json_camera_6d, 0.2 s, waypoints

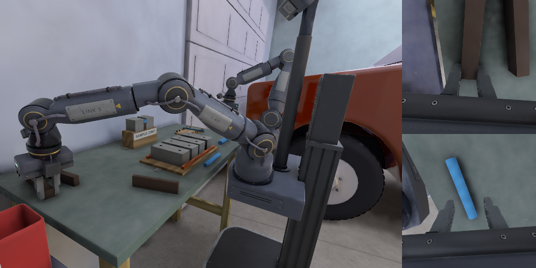R 137 -64 1147, -16 97 17, -74 -23 63, 47. L -420 158 547, -22 90 37, 58 -18 79, 23. Base. Camera 1167, 7 -96 -27
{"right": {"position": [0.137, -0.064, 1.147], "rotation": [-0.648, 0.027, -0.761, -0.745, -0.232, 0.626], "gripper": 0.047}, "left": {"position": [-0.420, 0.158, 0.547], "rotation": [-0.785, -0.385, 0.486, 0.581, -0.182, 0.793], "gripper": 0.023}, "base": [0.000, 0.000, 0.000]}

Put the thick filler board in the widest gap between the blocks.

{"right": {"position": [0.173, -0.061, 1.193], "rotation": [-0.439, 0.056, -0.897, -0.887, -0.186, 0.423], "gripper": 0.047}, "left": {"position": [-0.420, 0.157, 0.548], "rotation": [-0.789, -0.385, 0.478, 0.573, -0.182, 0.799], "gripper": 0.017}, "base": [0.000, 0.001, 0.000]}
